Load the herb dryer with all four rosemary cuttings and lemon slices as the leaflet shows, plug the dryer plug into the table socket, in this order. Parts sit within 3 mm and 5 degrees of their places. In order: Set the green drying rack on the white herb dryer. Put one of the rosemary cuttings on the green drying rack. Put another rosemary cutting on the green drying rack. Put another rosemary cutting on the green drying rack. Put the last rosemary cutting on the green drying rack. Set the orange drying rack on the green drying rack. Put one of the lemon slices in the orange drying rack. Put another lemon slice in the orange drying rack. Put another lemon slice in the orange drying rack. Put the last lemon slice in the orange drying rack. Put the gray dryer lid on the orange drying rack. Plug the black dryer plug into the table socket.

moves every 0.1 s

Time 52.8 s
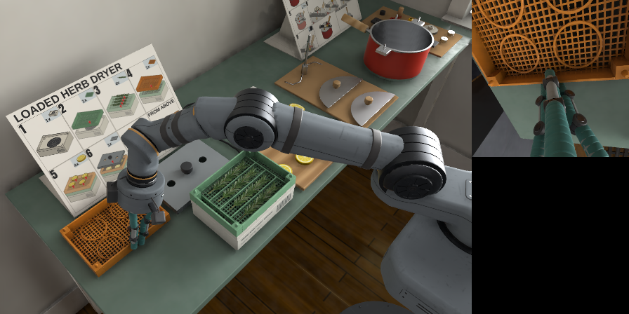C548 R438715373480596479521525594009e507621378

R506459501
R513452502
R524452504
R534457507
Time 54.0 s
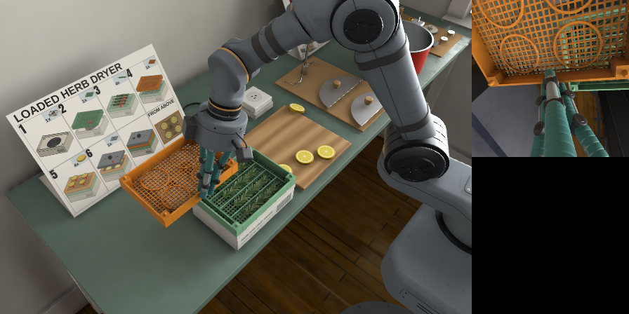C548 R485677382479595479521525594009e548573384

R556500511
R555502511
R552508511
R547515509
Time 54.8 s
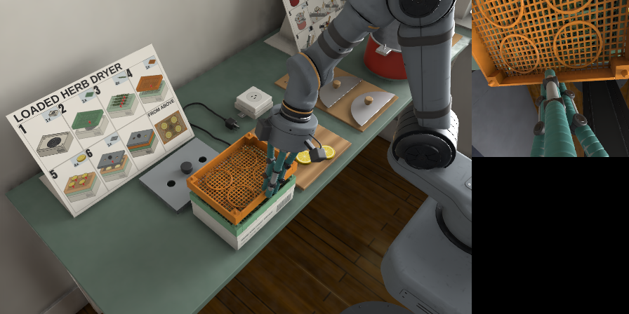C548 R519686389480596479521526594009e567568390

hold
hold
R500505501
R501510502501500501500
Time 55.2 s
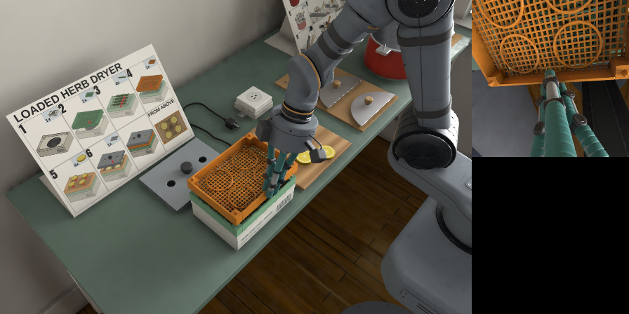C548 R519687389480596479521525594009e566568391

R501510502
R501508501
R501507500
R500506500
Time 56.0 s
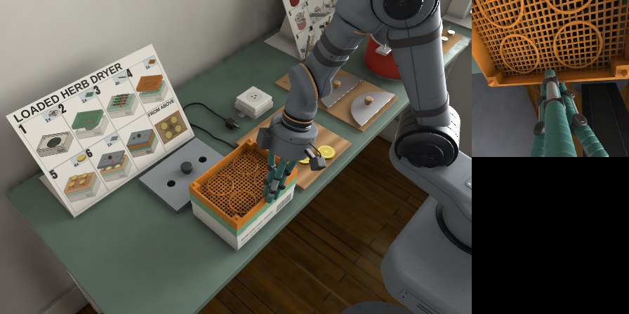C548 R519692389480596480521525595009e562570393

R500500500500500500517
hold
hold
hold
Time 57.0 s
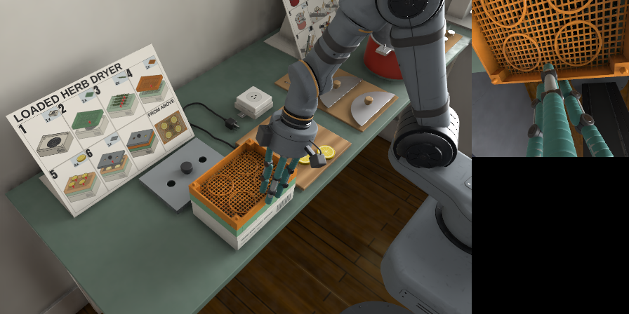C548 R519689389479596479521525595029e564569392

R510474512502501498500
R520479524503501496500
R527488535504501496500
R531498542504501496500
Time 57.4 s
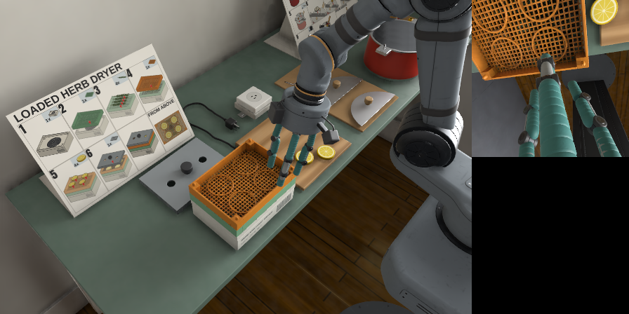C548 R528681401483597484523520595063e575566391

R533506543503501495500
R533510543503501495500
R533513542504501495500
R533514541505502496500
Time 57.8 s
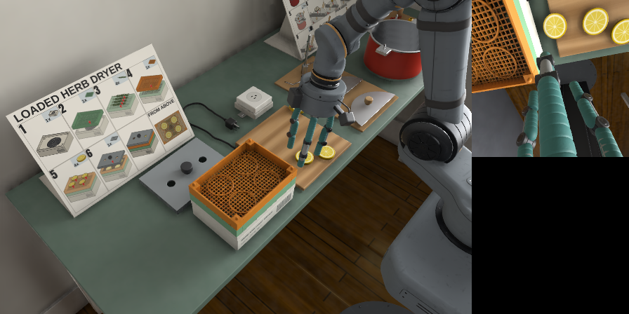C548 R543686419489599489526514596064e579567400

R532515541504502496500
R532516541504501496500
R530519541505501496500
R529523538505501495500
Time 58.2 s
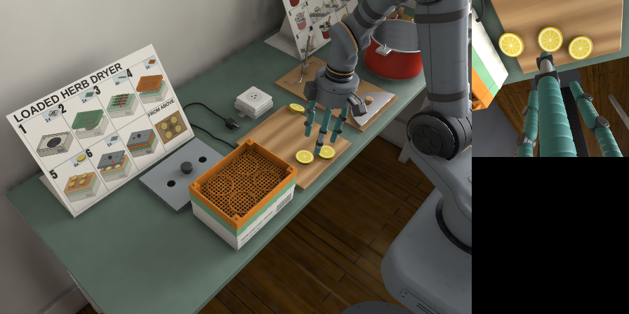C548 R556693437494600494528507596064e581570411

R525530533504501495500
R521534527504501496500
R515531519504501497500
R509524511503501498500
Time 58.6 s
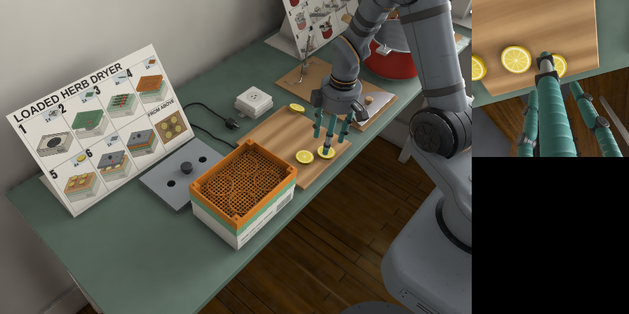C548 R564707447499600498530502595064e578578425

R504513505
hold
hold
R500500500501500500500
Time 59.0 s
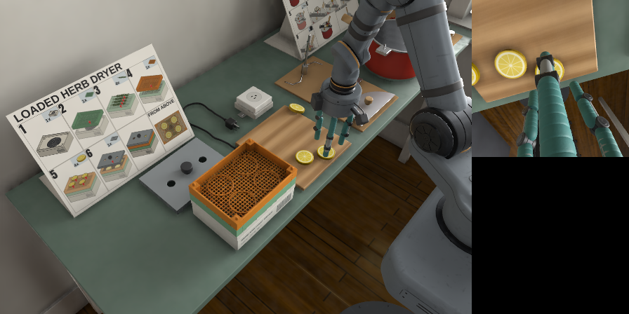C548 R565709448500600499530501595064e577580428

hold
hold
R499506500
R499512499
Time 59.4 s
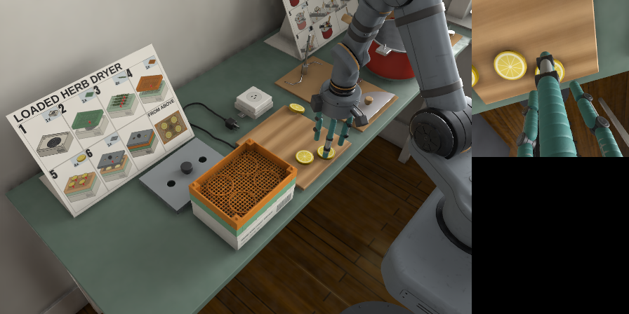C548 R565711447500600500530500595064e577581428

R499514499
R500512500
R500509500
R500506500
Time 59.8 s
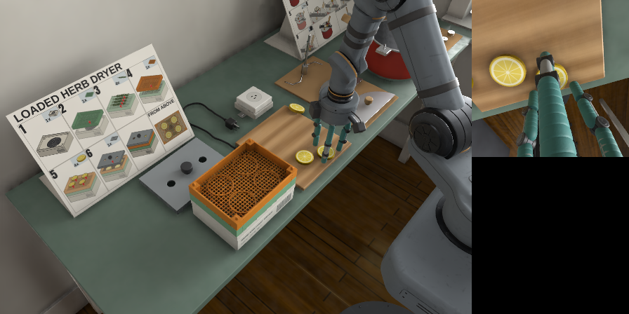C548 R565716447500600500530500595064e574585432

R500503500
hold
hold
hold
R500500500500500500486
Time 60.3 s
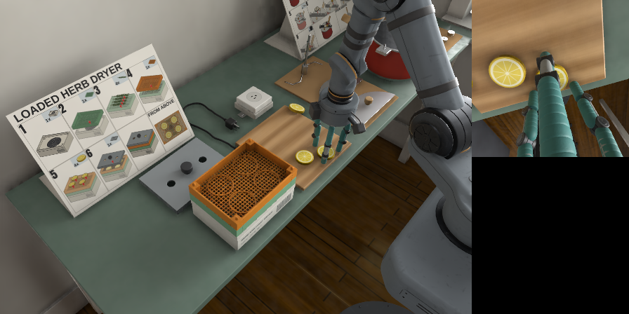C548 R565716447500600500530500595064e574585432

hold
hold
hold
hold
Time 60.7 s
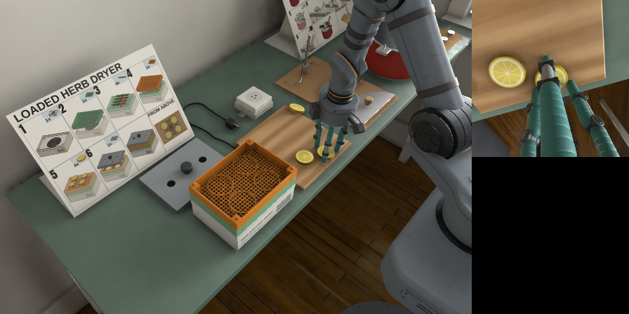C548 R565716447500600500530500595051e574585432

hold
R499489499
R497476497
R489466489500499500500
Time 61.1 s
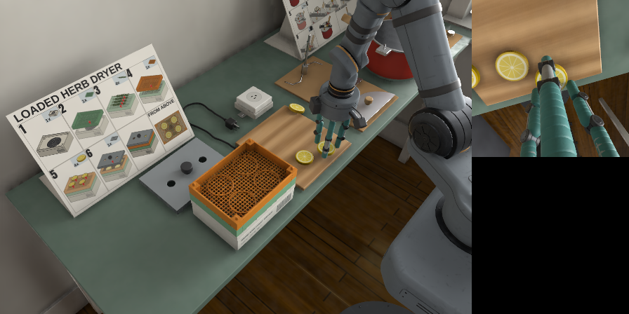C548 R564709446500600500530500595051e576581428

R481461481
R476459476500499499500
R474459475500499499500
R473461474499499500500
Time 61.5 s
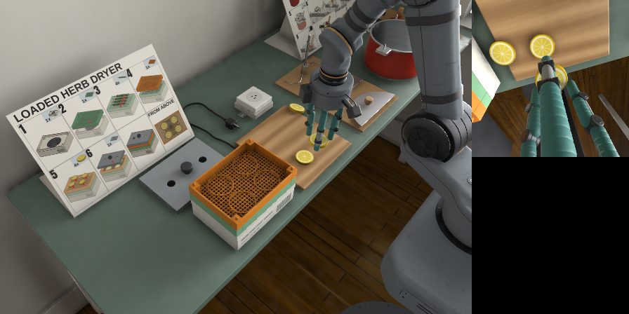C548 R553691436500600501529499596051e577571410

R472464473499499500500
R468472469499499500500
R464480465499498500497
R462490463499498500496
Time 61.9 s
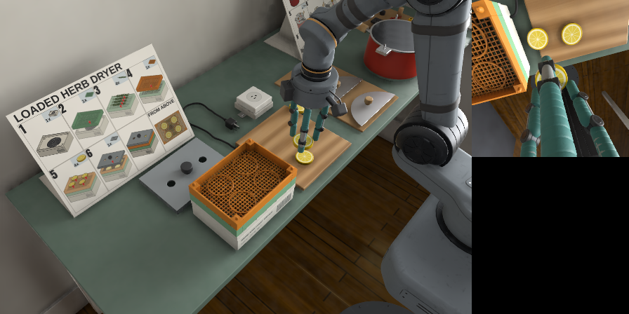C548 R539680423500600500526500596050e575567396

R461497463500499500509
R461500462
R461500461499499500500
R461499462
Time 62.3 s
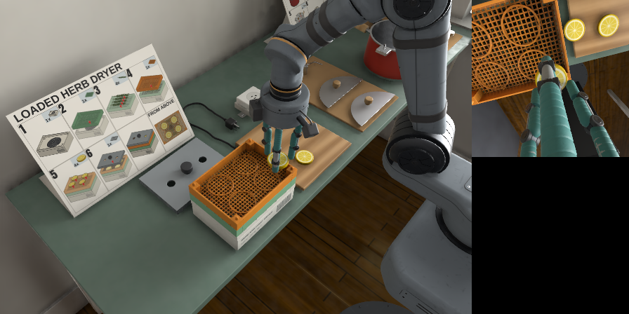C548 R522680406501600500526500597051e565567388

R461500463500499501500
R462502464500498501500
R465504465
R473508474
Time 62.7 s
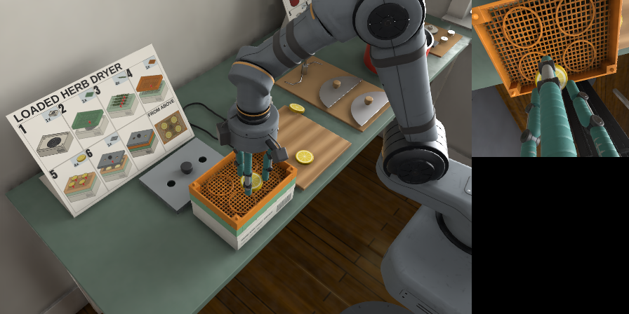C548 R506681391501600500524499597051e552570380

R482510484
R492507493
R498502498
hold
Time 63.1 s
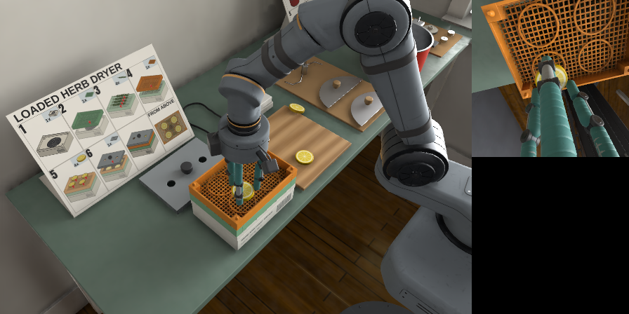C548 R503683388500600500524500597051e548572378

hold
R500508500
R500515500
R500518500
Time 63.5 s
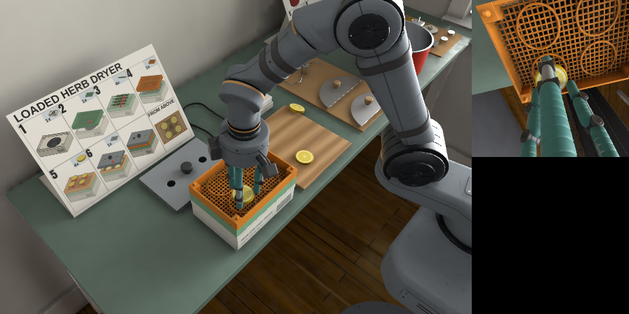C548 R503688388500600500524500597051e546573379

R500517501
R500514500
R500510500
hold
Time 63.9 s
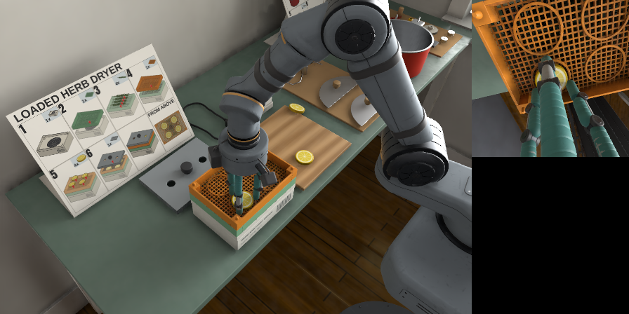C548 R503693388500600500524500597051e542575379

hold
hold
R500500500500499500510
R500500500500499500508
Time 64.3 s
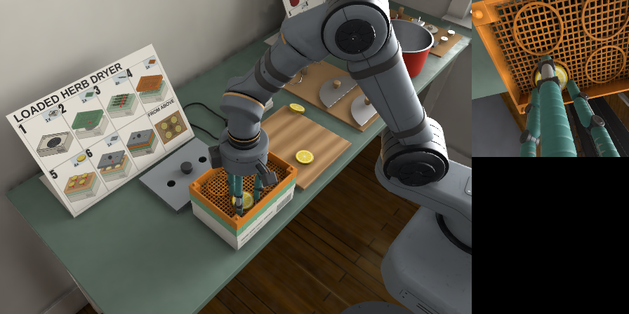C548 R503693388500600500523500597056e542575380

R500500500500500500500
hold
hold
hold
R500488500
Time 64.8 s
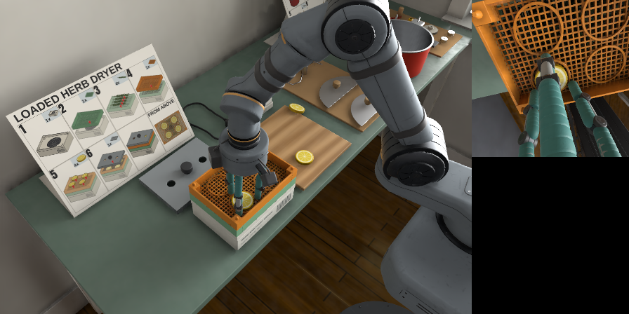C548 R503693388500600500523500597059e542575380

R502476502500501500500
R511473513500503500500
R522478525500505500500
R529487536500505500500
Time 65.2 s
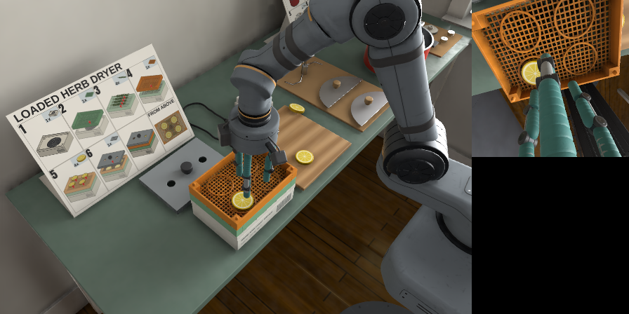C548 R509682395499600500528500596059e552570381

R533496541500505500500
R535500542500505499500
R535500542500505499500
R535499541500505499500
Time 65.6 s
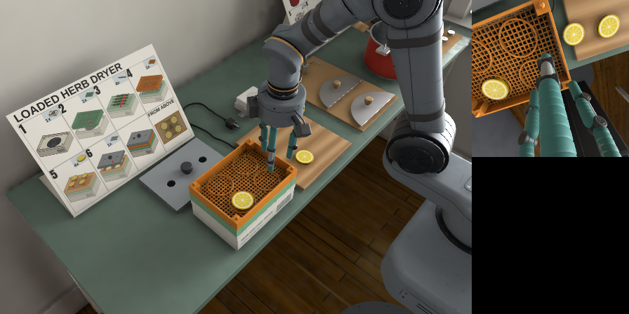C548 R524682413500600500535500594059e562568390

R534500542500505500500
R534505541500505500500
R533512539500505499500
R528524535501506499500
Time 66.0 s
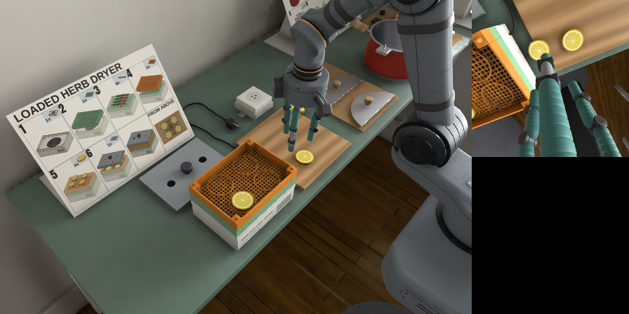C548 R539685431500600499542501591059e570569401

R523535529501506499500
R519542523501505500500
R515544519501505500500
R512537514501504500500
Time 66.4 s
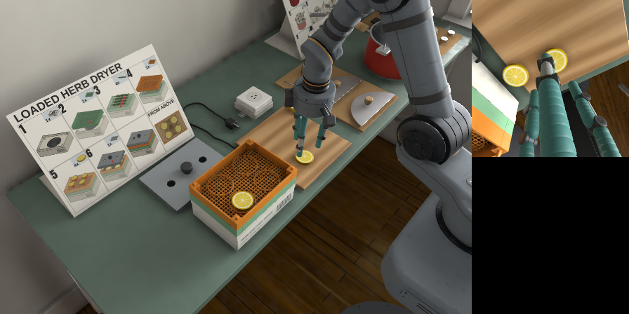C548 R547704441500600499549501587059e566577416

R508527510501503500500
R504514505
hold
hold
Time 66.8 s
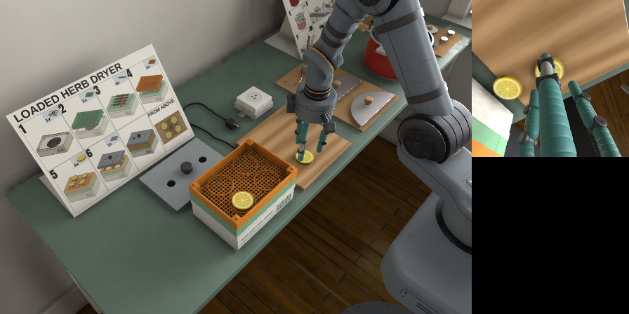C548 R549709442500600500551500586059e565581422

hold
hold
R500506500500500500505
R499513500
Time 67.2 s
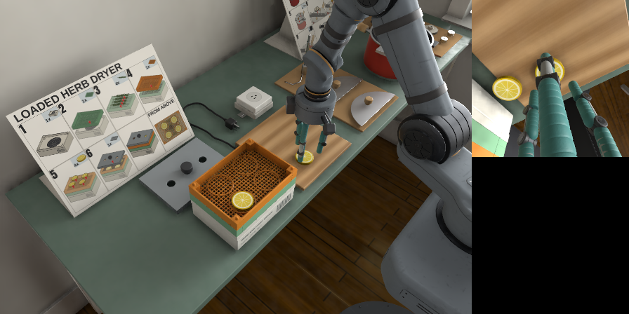C548 R549711442500600500551500586063e564582423

R499514500
R500512501
R500509500
R500507500
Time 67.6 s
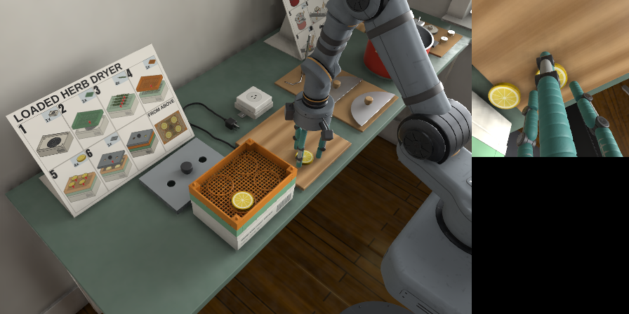C548 R549716442500600500551500586064e562586426

hold
R500501500
hold
hold
R500500500500500500486
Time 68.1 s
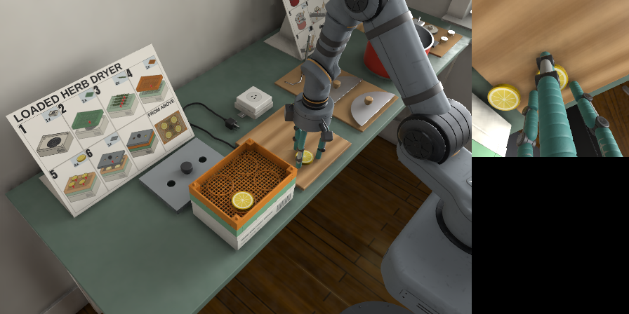C548 R549716442500600500551500586064e561586426

hold
hold
hold
hold
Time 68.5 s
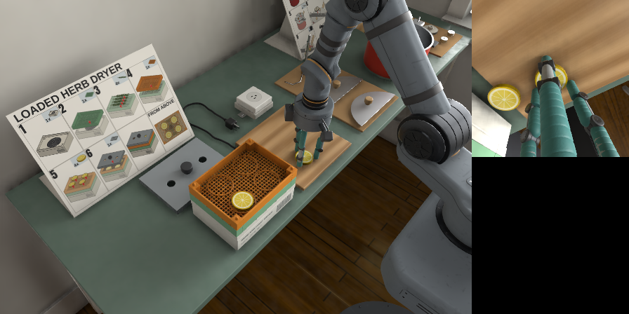C548 R549716443500600500551500586051e561586426

hold
R500488499500501500500
R497475497500503500500
R489465492500507500500
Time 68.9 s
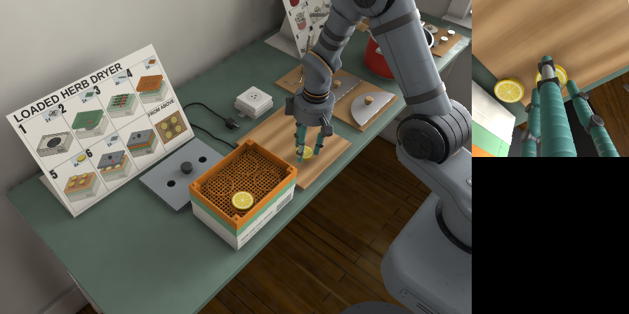C548 R548709442500600500554500584051e563583423

R481460486500511500500
R475457483500512500500
R474457481500512500500
R472459479499513500500
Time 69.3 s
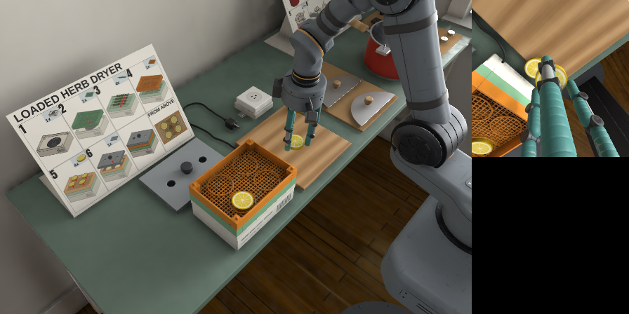C548 R537690434500600501568500573051e565573408

R469463477499514500500
R463473474499513500500
R458483471499513499500
R456492469500513499500
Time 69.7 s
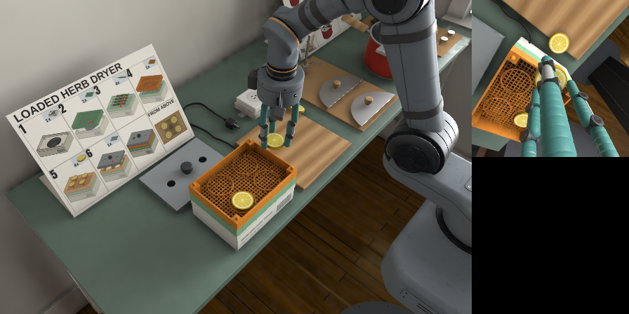C548 R521680423501600500582500558051e561570396

R456498468500513500500
R456500468500513501500
R456500469500512501500
R457502469500513500500
